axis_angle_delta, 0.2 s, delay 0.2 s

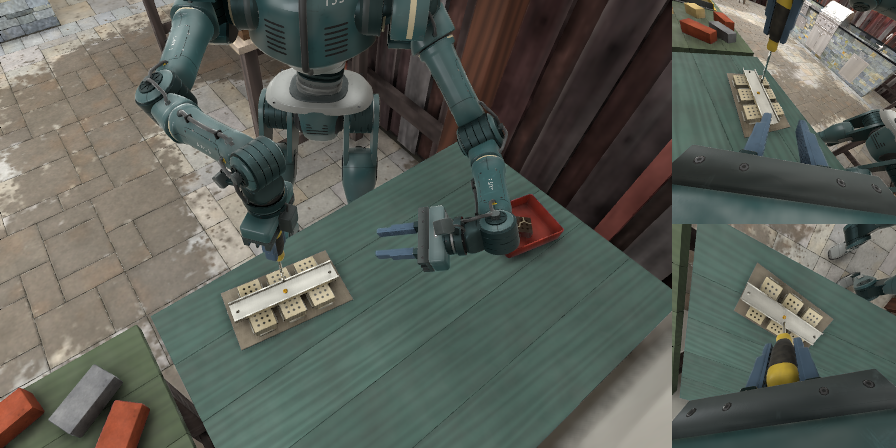R 562 -10 203, 1 0 -100, -98 21 -1, 27. L 513 186 161, -9 -91 -40, -99 2 17, 36. Base. Camera 964 131 837, -59 -5 -81, -8 100 0

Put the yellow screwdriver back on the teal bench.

right position: -0.3 0.5 0.0; rotation: 0.12 -0.13 0.98 24.7; gripper: 0.0
left position: 0.0 0.0 0.0
